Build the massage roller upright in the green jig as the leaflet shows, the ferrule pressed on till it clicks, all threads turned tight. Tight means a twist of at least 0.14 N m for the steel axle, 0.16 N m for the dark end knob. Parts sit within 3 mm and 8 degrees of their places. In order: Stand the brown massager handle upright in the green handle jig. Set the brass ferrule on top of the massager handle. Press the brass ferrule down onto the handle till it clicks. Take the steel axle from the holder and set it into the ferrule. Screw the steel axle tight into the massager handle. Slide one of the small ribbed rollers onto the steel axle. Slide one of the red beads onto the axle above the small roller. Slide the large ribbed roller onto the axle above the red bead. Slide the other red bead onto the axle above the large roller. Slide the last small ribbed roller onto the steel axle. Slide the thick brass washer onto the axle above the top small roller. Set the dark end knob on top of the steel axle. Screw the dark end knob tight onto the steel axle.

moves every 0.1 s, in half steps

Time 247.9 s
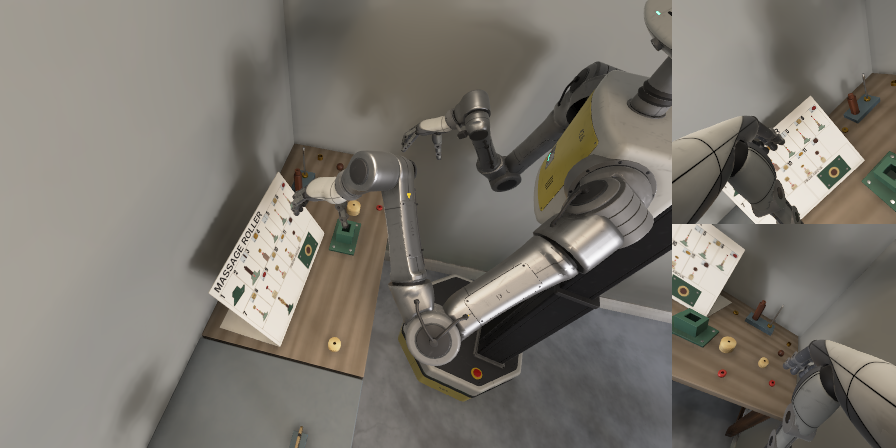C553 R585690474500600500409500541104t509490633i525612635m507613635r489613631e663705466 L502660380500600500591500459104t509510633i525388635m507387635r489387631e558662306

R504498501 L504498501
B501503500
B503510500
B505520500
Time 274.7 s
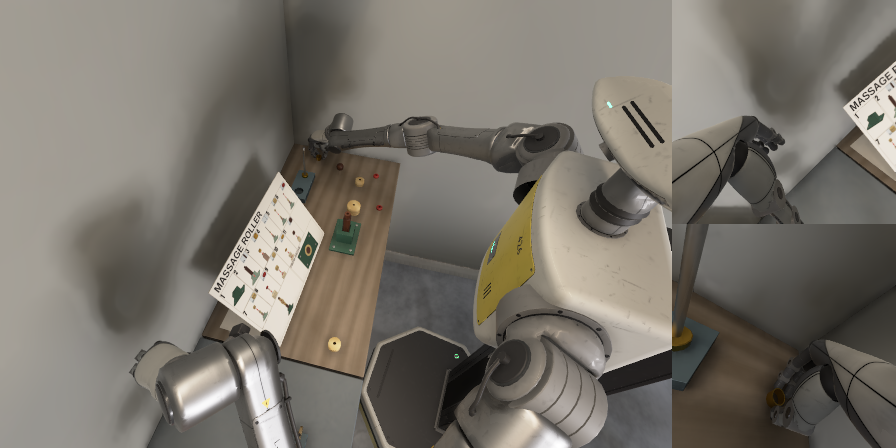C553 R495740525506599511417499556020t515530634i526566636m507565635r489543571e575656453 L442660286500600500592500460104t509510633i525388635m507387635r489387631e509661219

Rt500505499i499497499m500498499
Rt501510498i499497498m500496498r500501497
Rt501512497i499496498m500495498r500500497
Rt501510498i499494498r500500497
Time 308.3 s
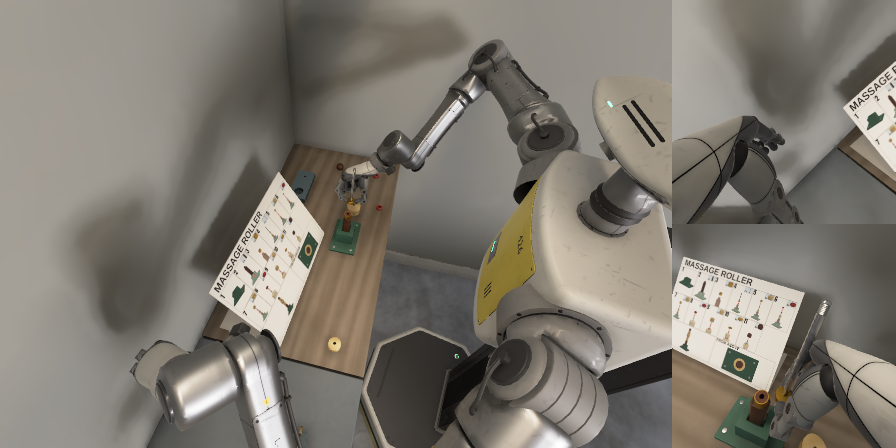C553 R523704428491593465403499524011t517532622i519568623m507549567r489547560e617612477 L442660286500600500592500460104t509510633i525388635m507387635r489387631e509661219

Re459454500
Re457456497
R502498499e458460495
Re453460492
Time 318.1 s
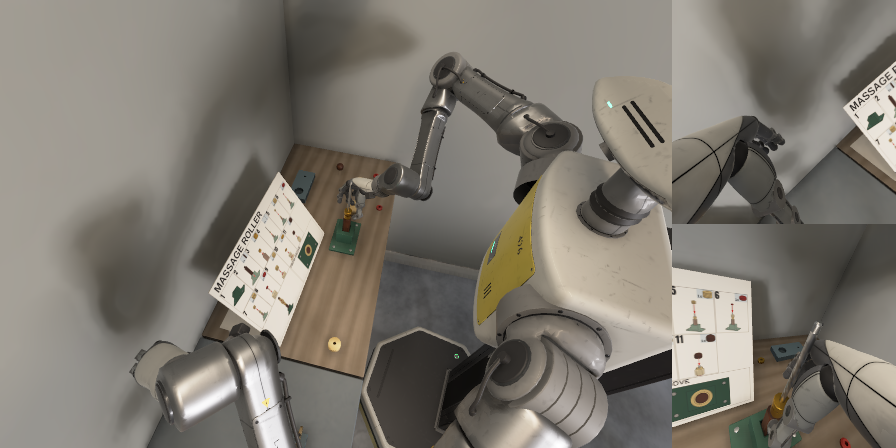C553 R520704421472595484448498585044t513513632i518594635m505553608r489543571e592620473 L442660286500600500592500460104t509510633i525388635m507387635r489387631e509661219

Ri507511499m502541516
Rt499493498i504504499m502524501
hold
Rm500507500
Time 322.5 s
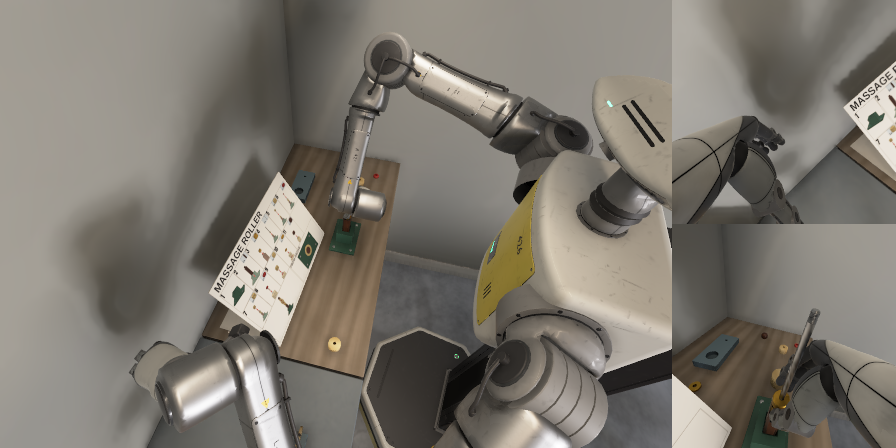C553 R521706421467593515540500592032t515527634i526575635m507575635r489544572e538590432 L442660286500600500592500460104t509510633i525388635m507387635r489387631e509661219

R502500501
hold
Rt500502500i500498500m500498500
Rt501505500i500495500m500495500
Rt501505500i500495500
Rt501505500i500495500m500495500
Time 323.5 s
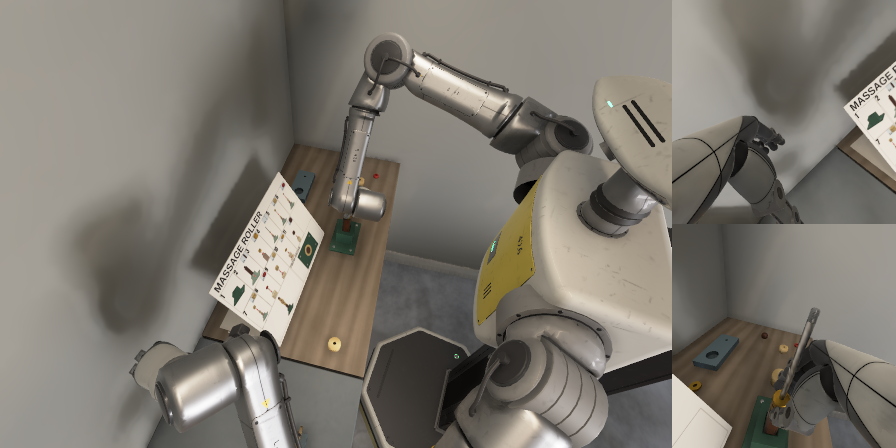C553 R521707421467593515540500592022t515528635i526565636m507567636r489544572e538591432 L442660286500600500592500460104t509510633i525388635m507387635r489387631e509661219

Ri500494500m500502500
Rt501507499i499498499m500497500r500500499
Rt501511498i499498498m500495499r500500497
Rt501510498
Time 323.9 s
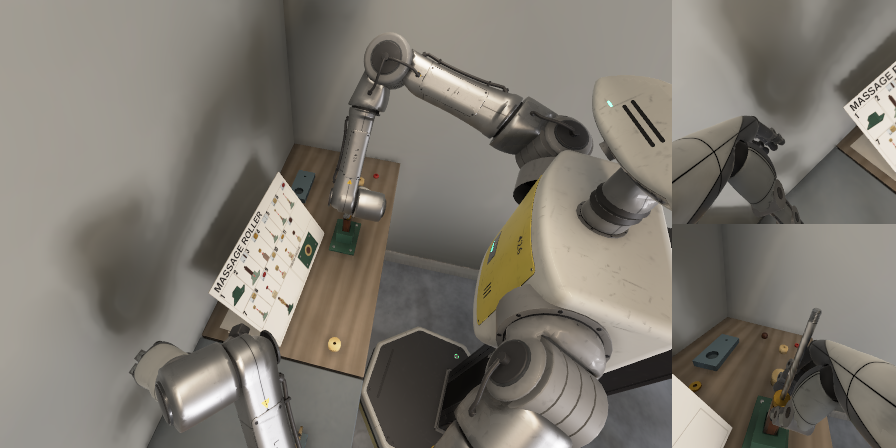C553 R521707421467593515540500592020t515529634i526563636m507567635r489544570e538591432 L442660286500600500592500460104t509510633i525388635m507387635r489387631e509661219

R504498501500506500500t501510498i499495498m500495499r500500497
R502498499500534500500t501510498i499493498m500495498r500500497
R501498496500566500500t501510498r500500497
R499500496500594500500t501511498m499495498r500500497
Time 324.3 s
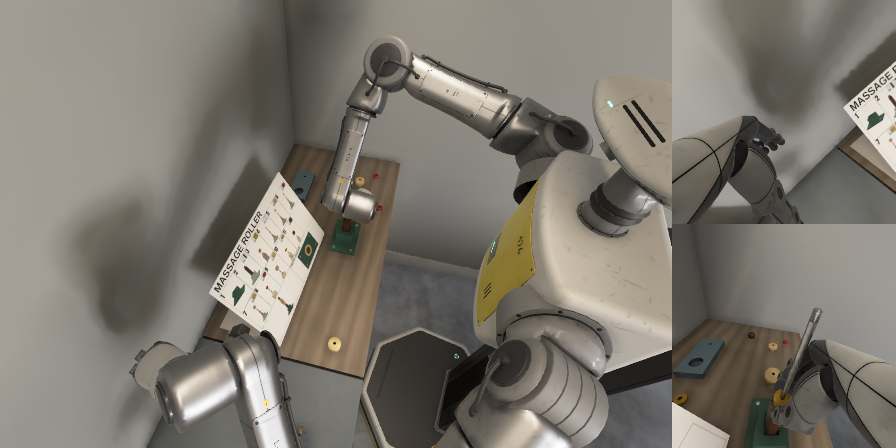C553 R521707421472593522561500579019t515530634i526563635m507566635r489544566e538593433 L442660286500600500592500460104t509510633i525388635m507387635r489387631e509661219

R497500497500610500500t501512497m499494498r500501497
R497500497499616502500t501514497i498493498r500501497
R497500497499618502500t501514496m500493497r500501497
R496500501499618502500t501514496r500501497e524546535
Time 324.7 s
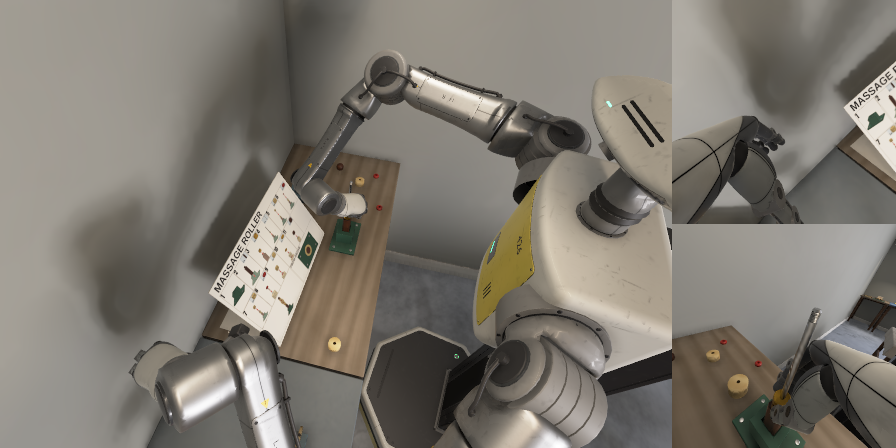C553 R521707420497593536600500509018t515530634i526563636m507566635r489545563e541604438 L442660286500600500592500460104t509510633i525388635m507387635r489387631e509661219

R495500503499618502500t501514496
R495500505499618502500t501514496r500501499
R495500505499618502500t501513496
R496500507499618502500t501513496
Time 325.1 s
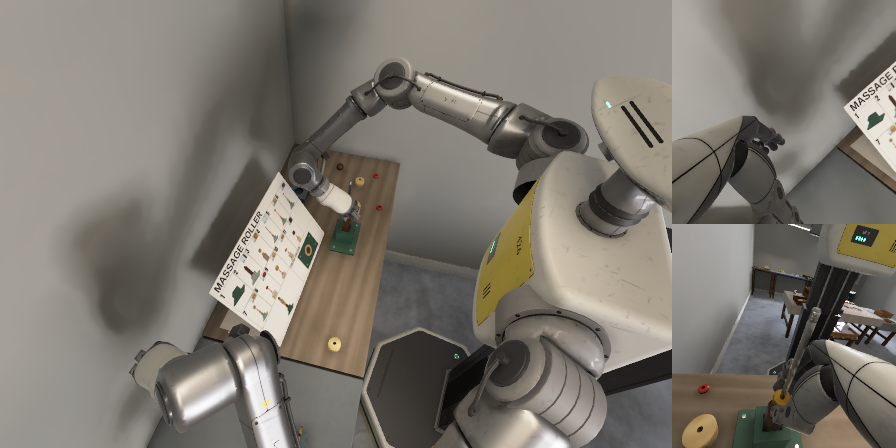C553 R521707420525593526572500431018t515531634i526563636m507566635r489546561e550612448 L442660286500600500592500460104t509510633i525388635m507387635r489387631e509661219

R497498510499618502500t501513497
R499498510499618502500t501513497
R501500511499618502500t501514497
R504500509499620502500t501514497e617494568
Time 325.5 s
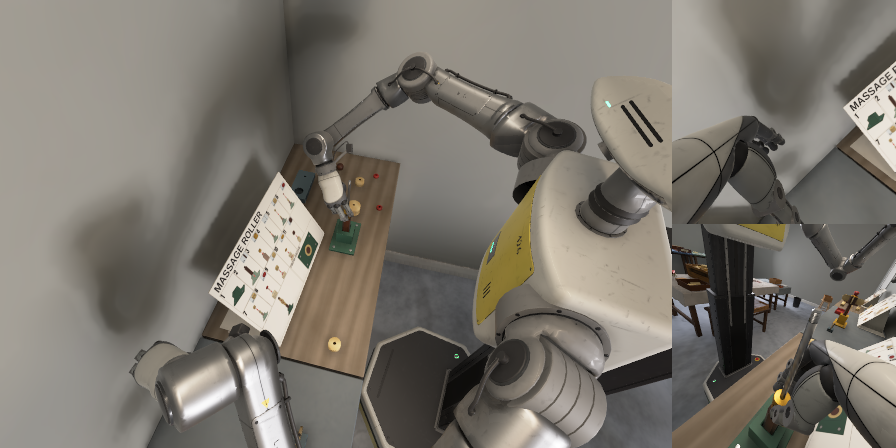C553 R520707420537593503506500400018t515530634i526563636m507566635r489546561e569615463 L442660286500600500592500460104t509510633i525388635m507387635r489387631e509661219

R506498510501620502500t501514497
R506498508501620502500t501514496
R508500508499620504500t500514496
R509500506499620504500t500514496
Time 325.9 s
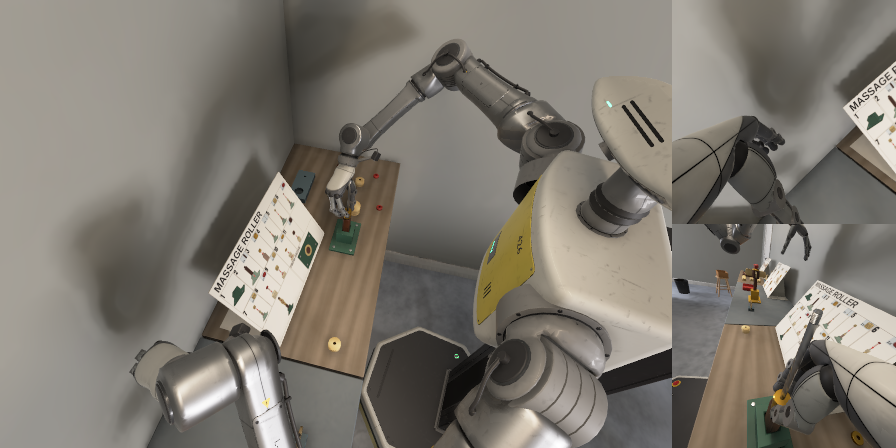C553 R520707421526593475429502430018t515530634i526563636m507566635r489546561e593611474 L442660286500600500592500460104t509510633i525388635m507387635r489387631e509661219

R511498505499620502500t500514496
R510498503499620502500t500514497
R509498498501620502500t500514497
R509498498501618502500t500514496
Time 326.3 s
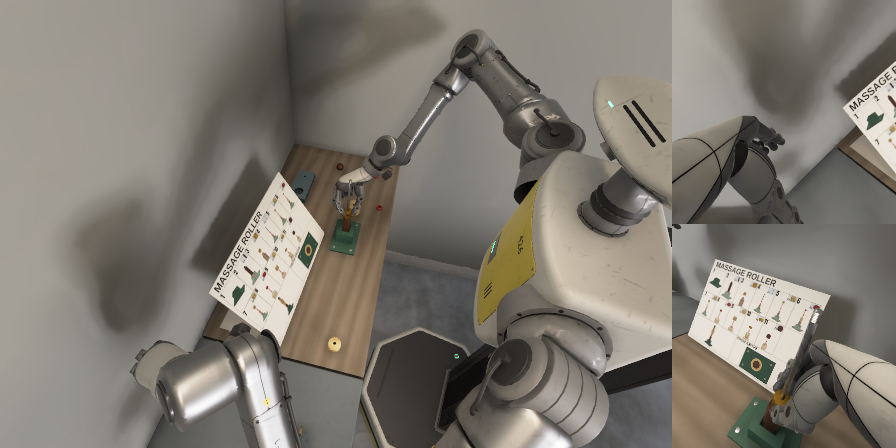C553 R520707421493593464402500519018t515530635i526563636m507566635r489546561e603606476 L442660286500600500592500460104t509510633i525388635m507387635r489387631e509661219

R511498497502616501500t500514496m500494498e469554494
R514498495502604499500t500514496
R512498493502586499500t500514496
R507498496504552501500t500514496e462552486
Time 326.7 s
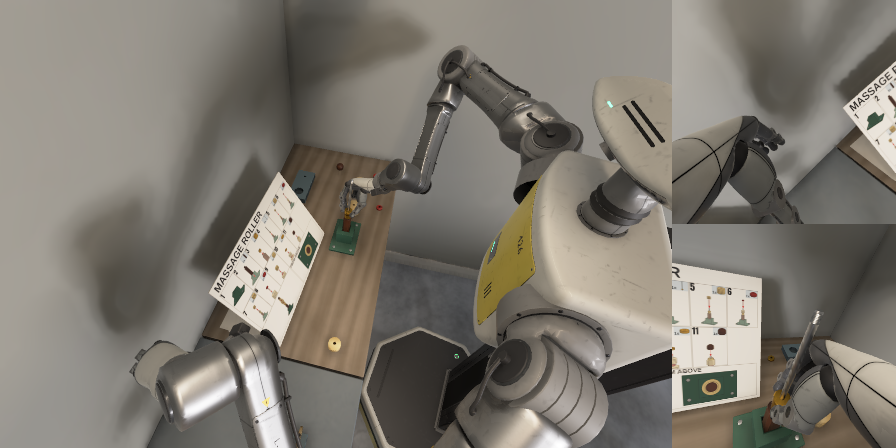C553 R521707422473593476436501577018t515530634i526563636m507566635r489546561e595618474 L442660286500600500592500460104t509510633i525388635m507387635r489387631e509661219

Rt500514496
Rt500512497i499494498m499495498
R502498499500500500500t500510498i499495498
Rt500510498
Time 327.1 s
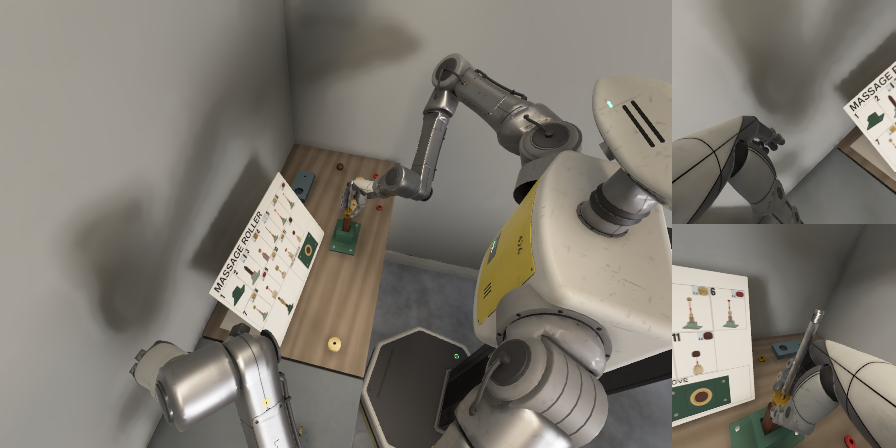C553 R521707421469593482448500586018t515530634i526563636m507566635r489546561e594621473 L442660286500600500592500460104t509510633i525388635m507387635r489387631e509661219

R502498499t500510498
Rt500510497r500501500
Rt499510497
R502498499t499510497
R503498497t499510498
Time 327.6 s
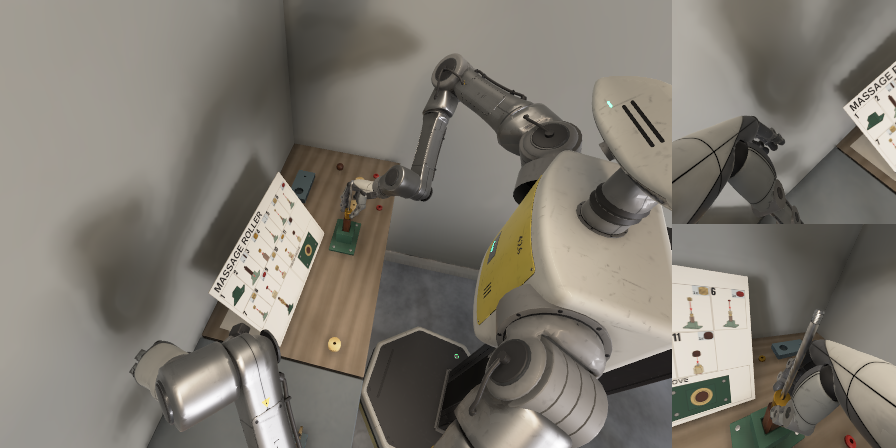C553 R521707421470593482448500585019t515530634i526563636m506566635r489547561e594621473 L442660286500600500592500460104t509510633i525388635m507387635r489387631e509661219

Rt499510498
Rt499510498
Rt499510498m500496499
Rt499510498
Rt500505499i499497499m500498499
R502498501500498500500t500500499i500499500m500499500
R502498501500480500500t500499500i500501500m500501500
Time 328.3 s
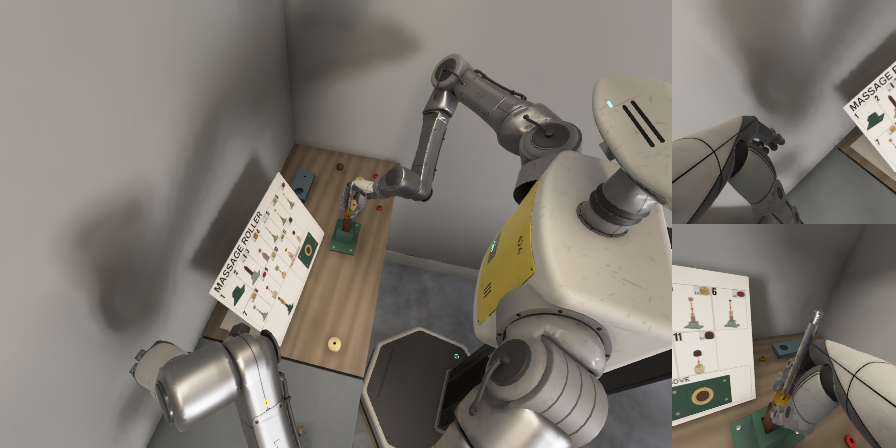C553 R521707421470593482448500585020t515529634i526563636m506566635r489547561e594621473 L442660286500600500592500460104t509510633i525388635m507387635r489387631e509661219

R499498502500452500500
R497498503500424500500t500499500i500501500m500501500e556450517
R495498503498402501500i500502500m500501500e552440514 Le497500505
R495496503498388501500t499495500i500505500m500505500
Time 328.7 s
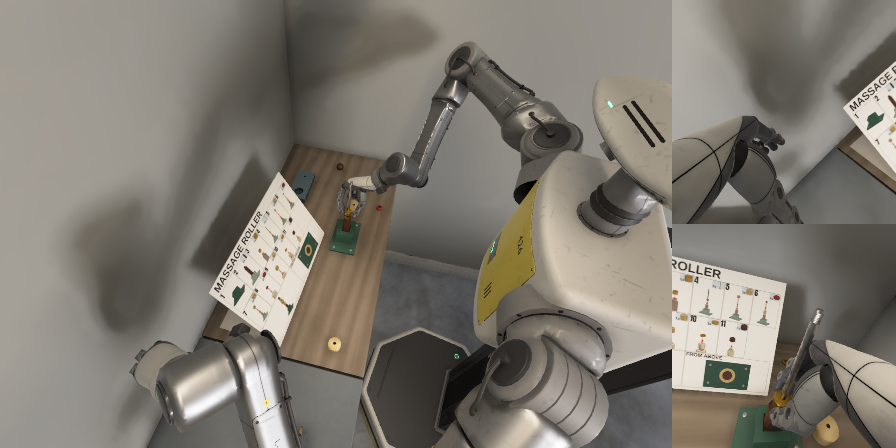C553 R520707420482594470413500550023t515527634i526565636m506568636r489547561e603612476 L442660286500600500592500460104t509510633i525388635m507387635r489387631e509661219

R497496503498384499500t499496500i500509500m500506500r500498505
R497496503498384499500t500498500i500509500m500505500
R496496501498384499500t500501500r500499506
R496496499498384499500t500503500r500499506e424514484
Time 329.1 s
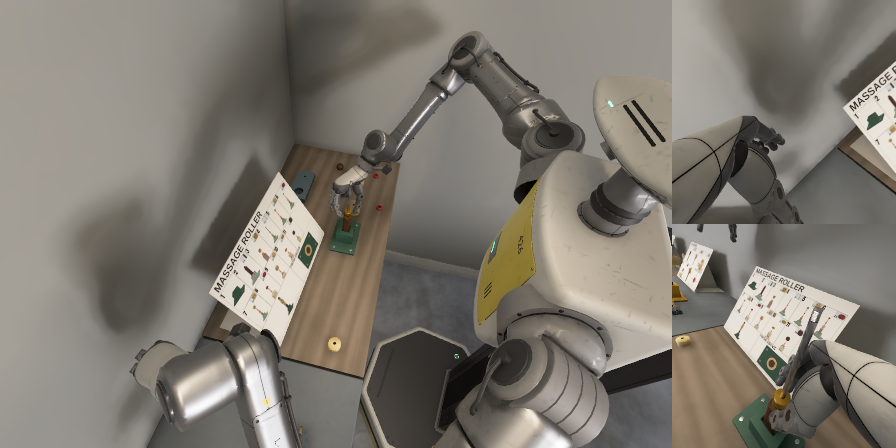C553 R520707421511594467405500469034t514524634i526574636m506574636r489545566e600608475 L442660286500600500592500460104t509510633i525388635m507387635r489387631e509661219

R497496495498384499500
R498498493499386498500r500499503
R498496493501386498500
R498496491501384498500
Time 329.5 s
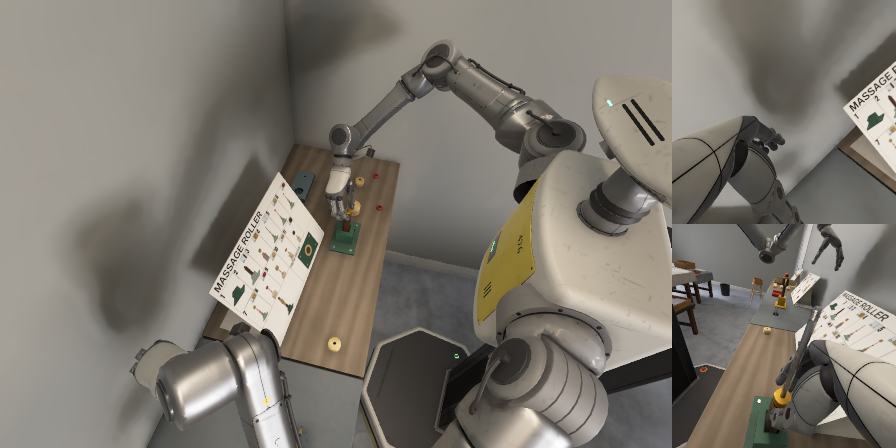C553 R520707420532594485458500409032t515527634i526575636m506574636r489544571e580611469 L442660286500600500592500460104t509510633i525388635m507387635r489387631e509661219

R500496492501384498500
R503498490501384498500
R504496493502384499500
R506496493502384499500e399488418
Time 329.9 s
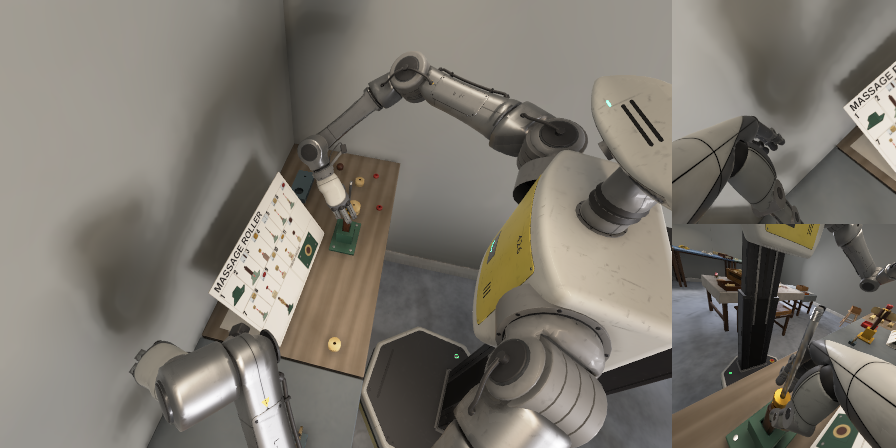C553 R521707420532594513539500408032t515527634i526575636m506574636r489544571e558613455 L442660286500600500592500460104t509510633i525388635m507387635r489387631e509661219

R506496493503384497500
R508496494503384497500
R509498496502382499500
R510498501502382501500
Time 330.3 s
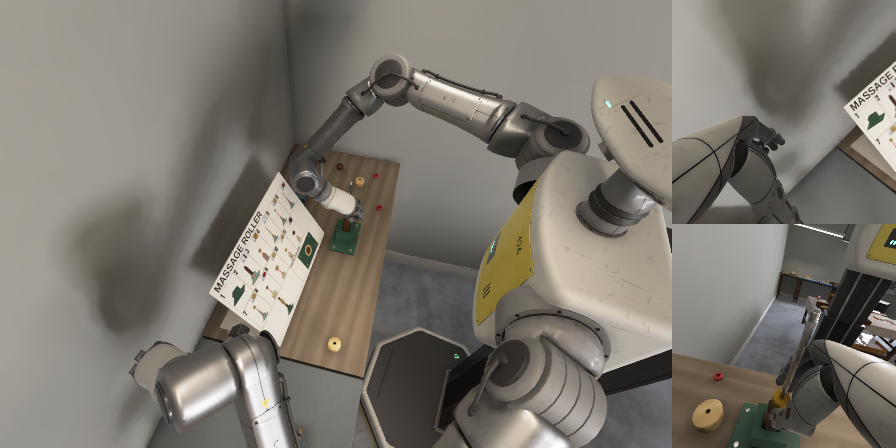C553 R521707420511594533595500467032t515527634i526575636m506574636r489544571e544607442 L442660285500600500592500460104t509510633i525388635m507387635r489387631e509661219

R510496503502384499500e462454447
R510496503502386499500e468454450
R508498502501386498500e476450457
R507498504501384498500
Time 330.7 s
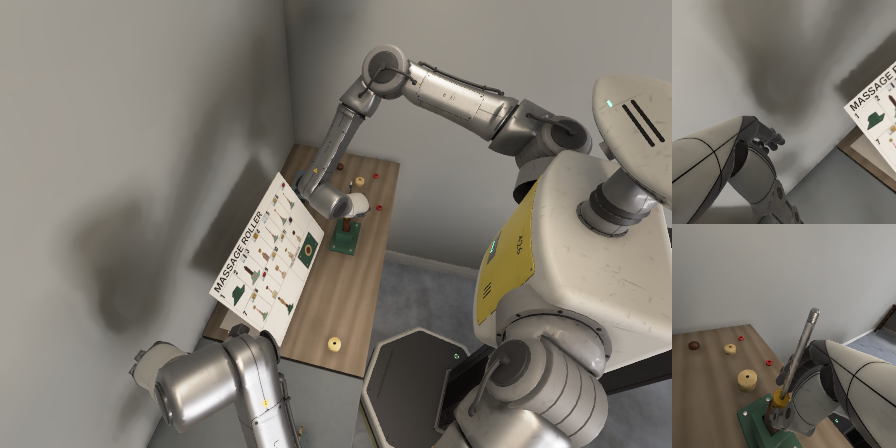C553 R521707420482593531588500548032t515527634i526575636m506574636r489544571e538596433 L442660286500600500592500460104t509510633i525388635m507387635r489387631e509661219

R509498506501384498500e499468489
R507496506500392500500e510476511
R506498508500406500500e520490528
R505498503502434501500e518496527
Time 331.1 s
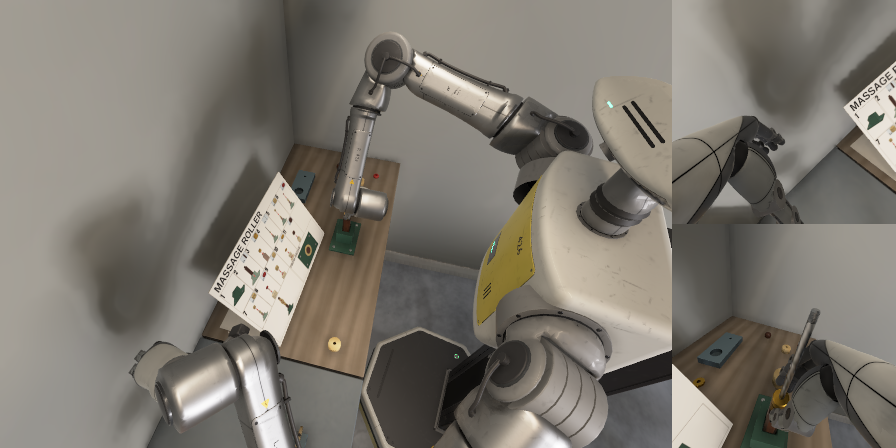C553 R521707421466594510529500596032t515527634i526575636m506574636r489544571e539590434 L442660286500600500592500460104t509510633i525388635m507387635r489387631e509661219

R504498501502468501500
R501498498
hold
hold
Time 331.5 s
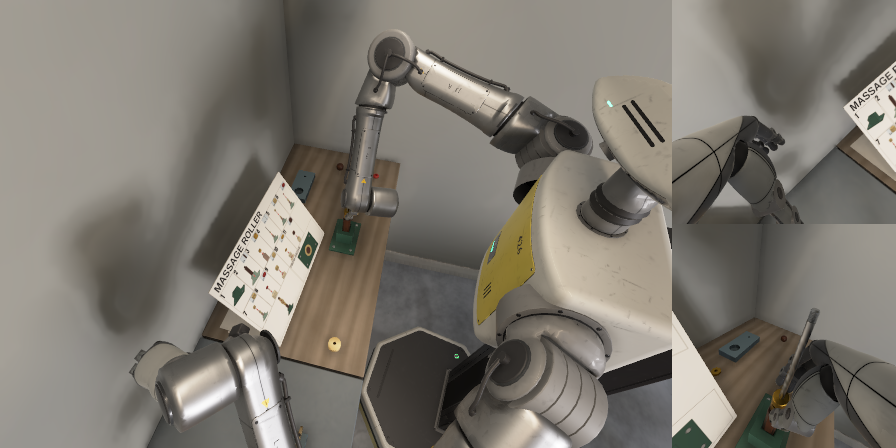C553 R521707420465593506515499599032t515527634i526575636m506574636r489544571e540591435 L442660286500600500592500460104t509510633i525388635m507387635r489387631e509661219

Rt501504500i499495500m500496500
Rt501506500i499494500m500494500
Ri500494500m500494500
Rt501505500i500494500m500494500
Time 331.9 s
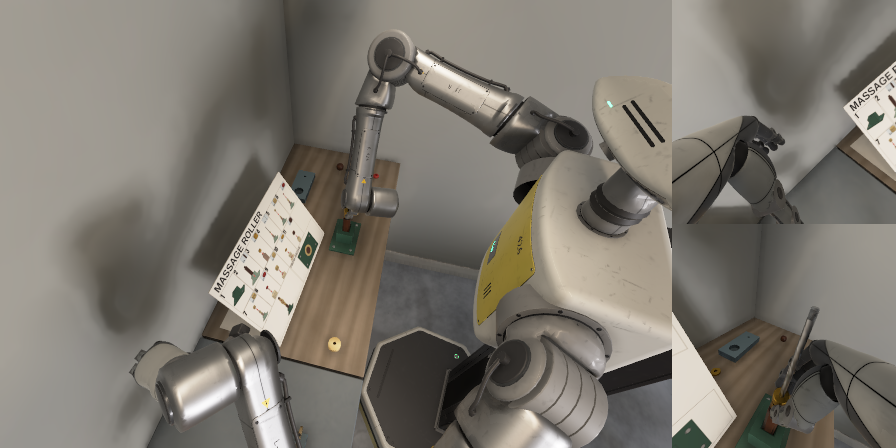C553 R521707421465593506515499599022t515531634i525570636m506569636r489544571e540591435 L442660286500600500592500460104t509510633i525388635m507387635r489387631e509661219

Rt500499500i500494500m500499500
Rt500502499i500498499m500498499
Rt501508498i500498499m500497498
Rt502514497i499497499m500495498r500500497
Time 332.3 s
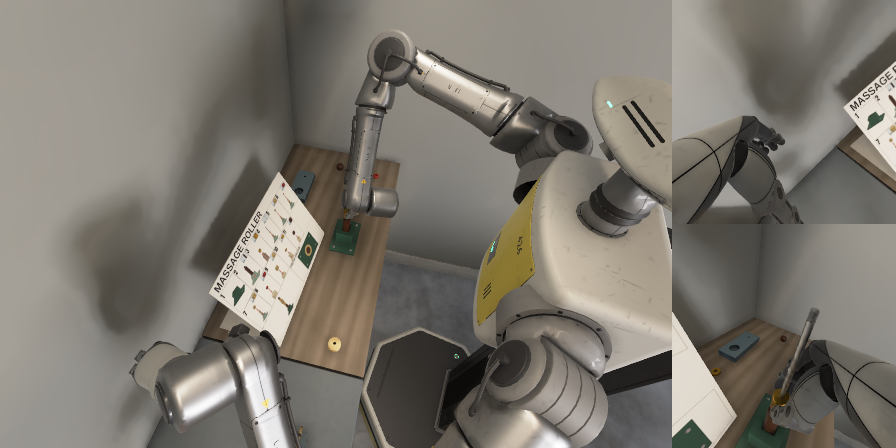C553 R521707420465593506515499599021t515530634i526567636m506567635r489544571e540591435 L442660286500600500592500460104t509510633i525388635m507387635r489387631e509661219

R504500501499518502500t501512497
R502500499499550502500t501510497i499495498r500500497
R499500496500582500500t501510498r500500497
R497500495500604500500t501511497i499494498m500494498r500500497
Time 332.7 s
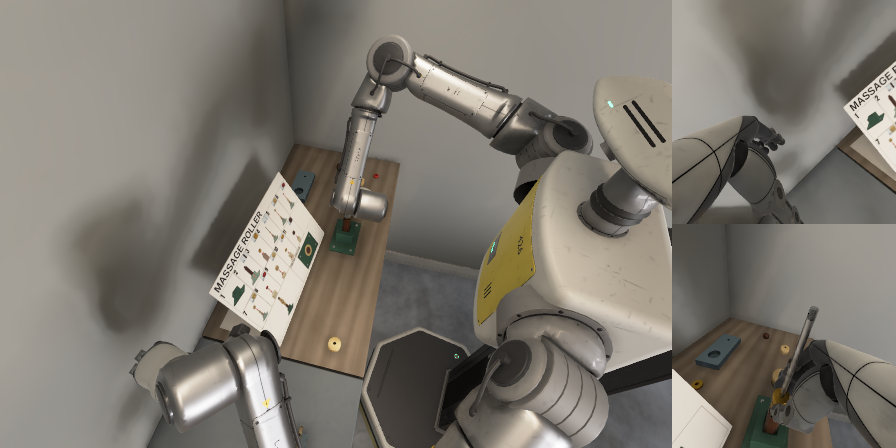C553 R521707420468593517547499589019t515532634i526567635m507568636r489544567e540595435 L442660286500600500592500460104t509510633i525388635m507387635r489387631e509661219

R497500495500616500500t501513497r500500497
R497500495499620502500t501514496i499494498m500493497r500501497e509552519
R497500497499620502500t501514496r500501497
R494500498499620502500t501513496r500501497
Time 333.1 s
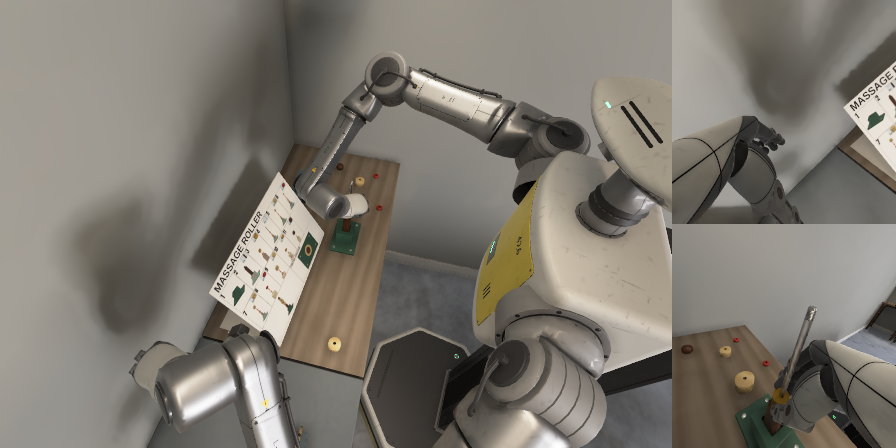C553 R521707420492593536597499523019t516532634i526567635m507567635r489545563e541606439 L442660286500600500592500460104t509510633i525388635m507387635r489387631e509661219

R494500500498620501500t501513496
R495500503499620502500t501513496r500501498
R497500505499620502500t501514497r500502499e551538551
R498498508499620502500t501514497
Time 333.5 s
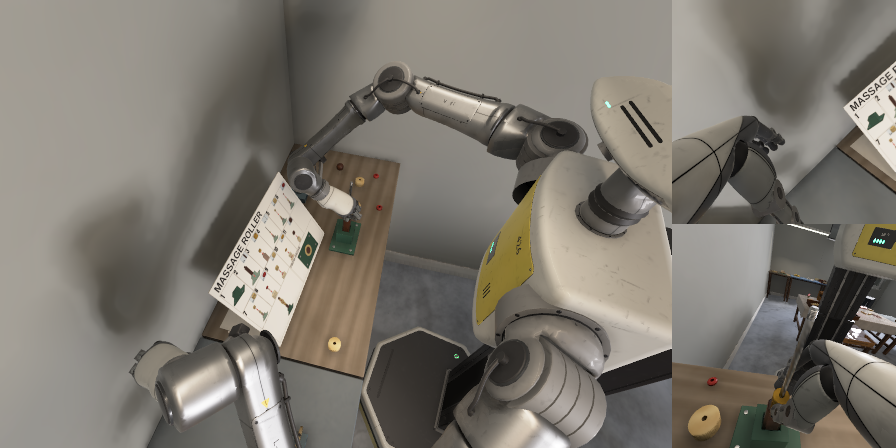C553 R520707420522593529580500441019t516532634i526567635m507567635r489546560e549615448 L442660286500600500592500460104t509510633i525388635m507387635r489387631e509661219

R497498510499620502500t501514497
R499500510499620502500t501514496
R502500509499622502500t501514496
R504500509499622502500t501514496e616496570
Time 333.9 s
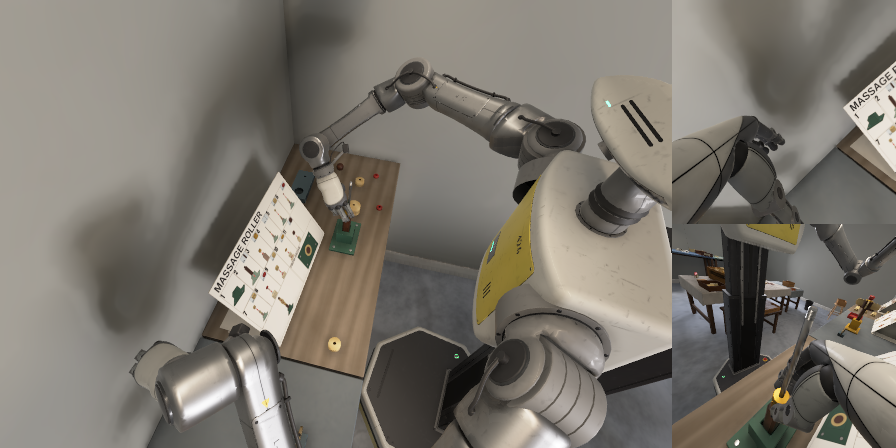C553 R520707420537593503506501400019t515532634i526567635m507567635r489547560e567619462 L442660286500600500592500460104t509510633i525388635m507387635r489387631e510661219

R506500510499622504500t501514496
R506500508499622502500t501514496
R509498506499622502500t501514496
R509498506499622502500t501514496
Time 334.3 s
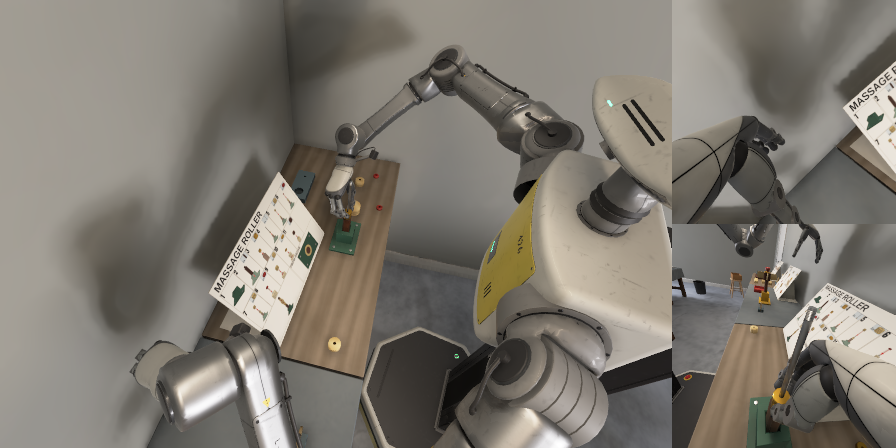C553 R520707421529593478436501423019t515532634i526567635m507567635r489547560e593615473 L442660286500600500592500460104t509510633i525388635m507387635r489387631e510661219

R509500504501622502500t501514496
R508500500499622502500t501514496
R507496496499622504500t501514496e500456500
R507496498501622504500t501514496m499494498e490504497
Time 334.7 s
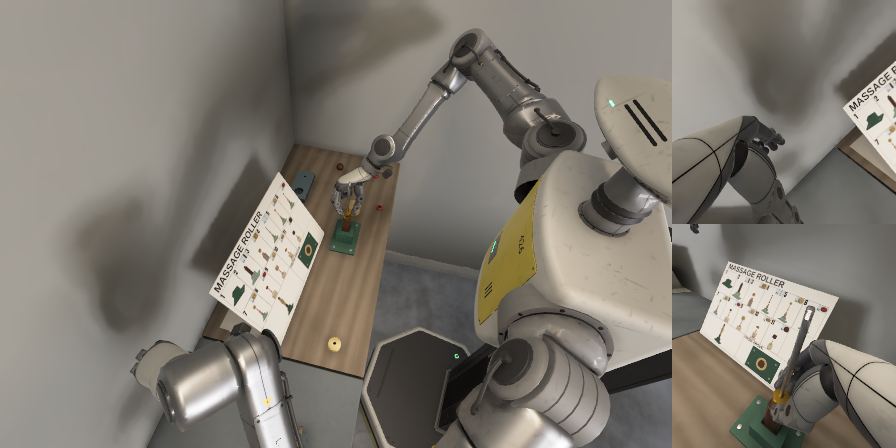C553 R520707421496593463401500511019t515532634i526567635m507567635r489547560e602605475 L442660286500600500592500460104t509510633i525388635m507387635r489387631e509661219

R513500499502612501500t501514496e490554497
R515500500502598499500t501514496
R513500497502570499500t501514496
R507500498504534501500t501514496
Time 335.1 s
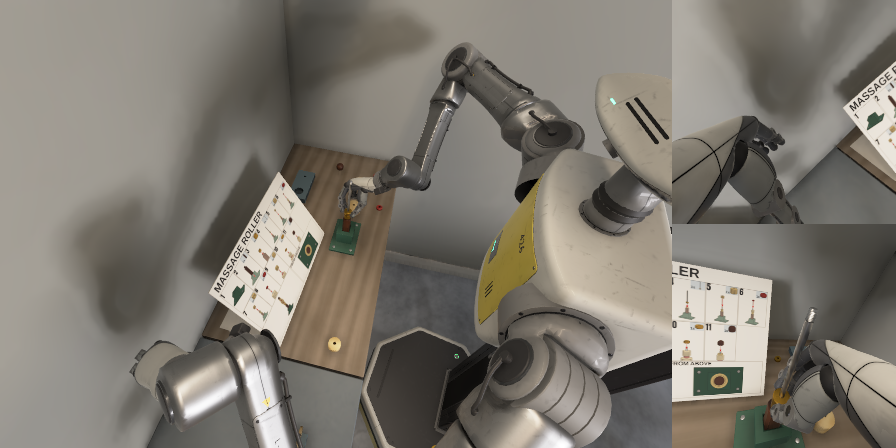C553 R521707421474593474431501572019t516532634i526567635m506567635r489547560e598615475 L442660286500600500592500460104t509510633i525388635m507387635r489387631e510660219

R501498498502510501500t501514496
R502498499t501514496
Rt501514496
Rt501514496
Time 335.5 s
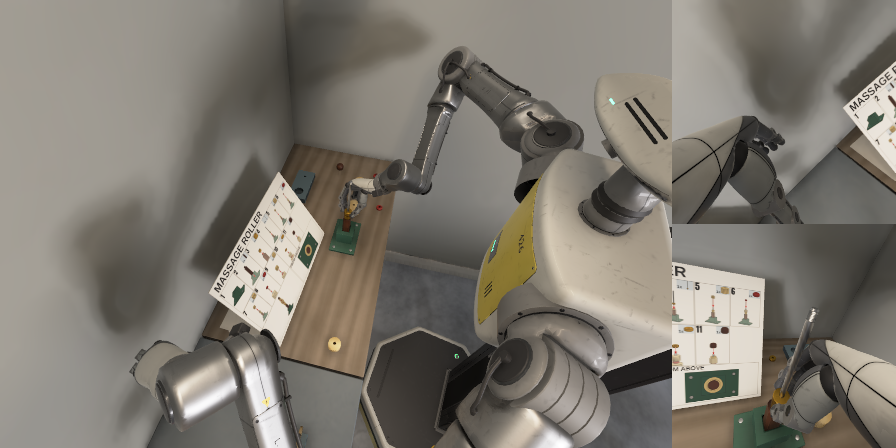C553 R521707421473593476434500575019t516532634i526567635m506567635r489547560e597617474 L442660286500600500592500460104t509510633i525388635m507387635r489387631e510660219

Rt501514496
Rt500507498i499497499m500497499
R500498500500498500500t500499500i500500501m500499500
R500498500500480500500i500501500m500501500
R498498501500454500500
